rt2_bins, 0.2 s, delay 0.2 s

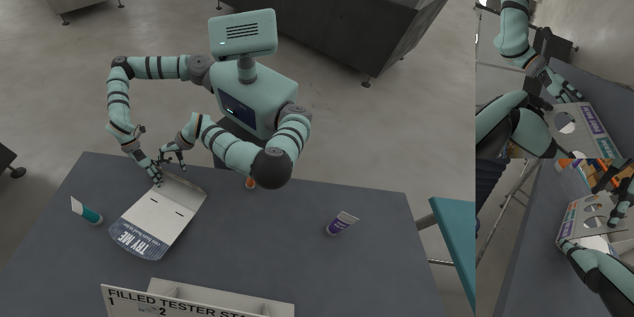R 513 -130 -6, 18 -6 -98, 0 100 -6, 26, tips 47 87 63, 23 121 80, 3 130 84. L 457 -17 94, 40 19 -90, -51 86 -5, 60, tips 12 10 103, 13 -89 104, 5 -36 62. Base. Camera 615 422 735, -44 -37 -82, -67 74 3

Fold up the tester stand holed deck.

0 128 128 128 128 128 128 184 128 128 128 128 128 128 128 128 128 137 130 120 116 147 127 65 128 128 128 128 128 128 128 128 128 128 128 128
